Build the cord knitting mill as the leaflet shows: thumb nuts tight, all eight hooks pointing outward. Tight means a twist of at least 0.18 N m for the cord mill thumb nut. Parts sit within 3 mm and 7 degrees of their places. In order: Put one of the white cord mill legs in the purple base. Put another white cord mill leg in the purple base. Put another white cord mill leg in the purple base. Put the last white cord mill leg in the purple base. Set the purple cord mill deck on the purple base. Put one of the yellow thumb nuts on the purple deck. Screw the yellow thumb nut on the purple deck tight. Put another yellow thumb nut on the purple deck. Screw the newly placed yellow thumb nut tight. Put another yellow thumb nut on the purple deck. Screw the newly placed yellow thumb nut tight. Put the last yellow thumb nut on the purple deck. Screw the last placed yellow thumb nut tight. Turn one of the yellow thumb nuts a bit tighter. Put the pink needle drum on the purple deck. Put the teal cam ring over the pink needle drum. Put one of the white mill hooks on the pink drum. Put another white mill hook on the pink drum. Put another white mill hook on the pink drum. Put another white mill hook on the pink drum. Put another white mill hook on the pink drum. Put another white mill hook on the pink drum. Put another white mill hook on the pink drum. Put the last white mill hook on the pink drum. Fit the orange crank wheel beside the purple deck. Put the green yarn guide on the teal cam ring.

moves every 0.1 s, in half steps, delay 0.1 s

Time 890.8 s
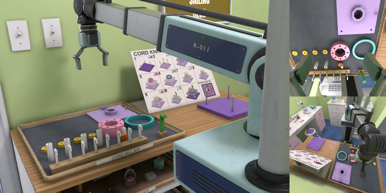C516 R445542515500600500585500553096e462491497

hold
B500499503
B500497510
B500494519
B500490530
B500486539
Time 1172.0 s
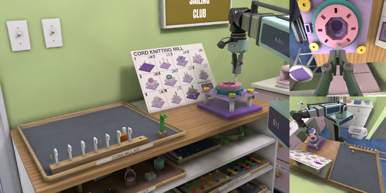C516 R595560549500600500452500588004e597507525

R500514500
R500514500
R500512500
R500512500
R500514500
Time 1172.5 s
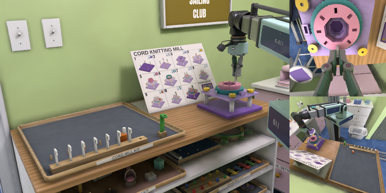C516 R595563549500600500452500588004e597509525

R500514500
R500512500
hold
hold
hold
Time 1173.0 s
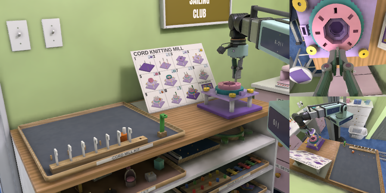C516 R595565549500600500452500588004e597511525

R500502500500498500510
R500502500500498500507
hold
hold
R500488500
R500468500
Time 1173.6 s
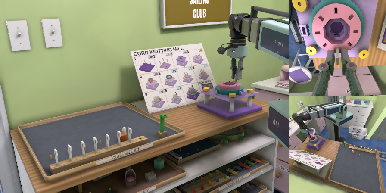C516 R595565549500600500451500587013e597511525

R495442497
R488420490500496500500
R468424474500488500500
R440450452500476500500
R413484430500464500500
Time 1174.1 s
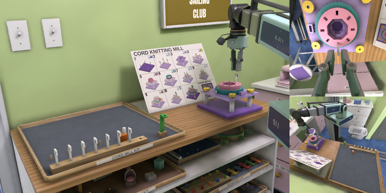C516 R593554548500600500449500586013e596502523

R390508411500454500500
R378520401500450500500
R372524398498446500500
R371524396498446500500
R372524398498446500500
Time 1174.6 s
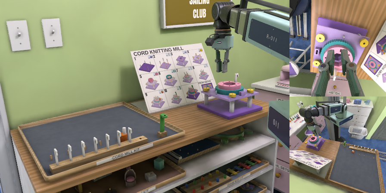C516 R569554529500600500423500564013e574503503

R371524396500446500500
R371524396500446502500
R369524396498446502500
R370524398498446502500
R370524398498446502500
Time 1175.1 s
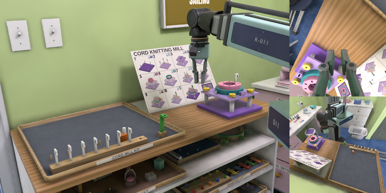C516 R542559507501600500405501530013e553507485

R369524396498446502500
R369524396498448502500
R369524396500448502500
R370524398500446502500
R369524396498446502500
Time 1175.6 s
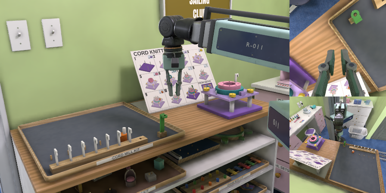C516 R518564488501600500400501496013e536511471

R370524398498446500500
R370524400498448500500
R379528407498452502500
R395532418498458502500
R422538439498468502500
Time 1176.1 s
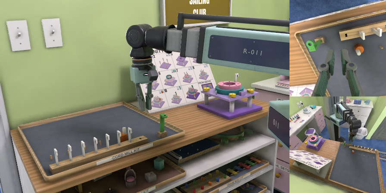C516 R490569466501600500410501457013e510516453

R450544461498480502500
R473538482498490500500
R489524494
R496510499500498500500
hold
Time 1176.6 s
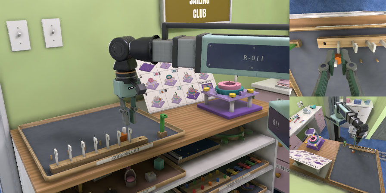C516 R481576459500600500416500446013e504521449

hold
R500518500
R500538500
R500550500
R500548500
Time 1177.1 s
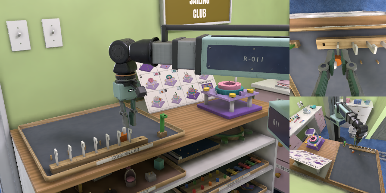C516 R481579459500600500416500446013e504523449

R500532500
hold
hold
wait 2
R500500500500500500487
hold
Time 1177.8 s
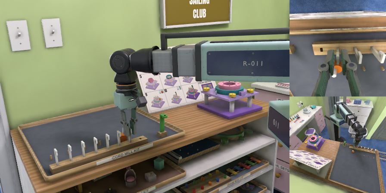C516 R481585459500600500416500446013e504528449

hold
hold
hold
hold
R500488500
R500470500
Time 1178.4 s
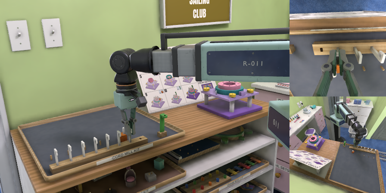C516 R481585459500600500416500446004e504528449

R505444505500504500500
R510422515500512500500
R528418536500530500500
R548434566500554500500
R570454593500576500500
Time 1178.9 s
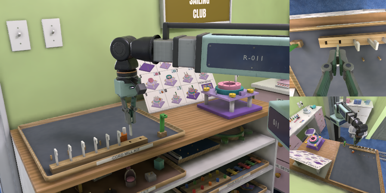C516 R483574461500600500413500451004e505519451

R585468611500592500500
R594472619500602500500
R601472621502606500500
R605472622502608498500
R607474620502606498500
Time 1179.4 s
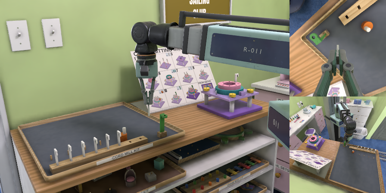C516 R502565485499600500402499519004e524511472

R609474619500606498500
R610474617500608498500
R614472613500608498500
R615474610502608498500
R617472610502608498500
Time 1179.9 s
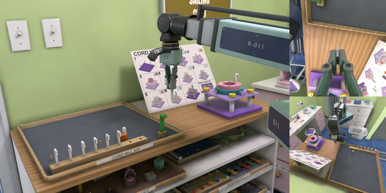C516 R522560507499600499437500577004e538508488

R619472608502608498500
R621472606500608498500
R624474601500606498500
R626474599500606498500
R627474596502606498500
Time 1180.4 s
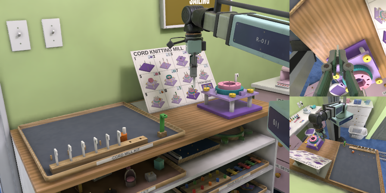C516 R547555529499600499509501600004e558503507

R627474594502606498500
R624474589502602498500
R613488578500590500500
R594512563500576500500
R565532545500554500500
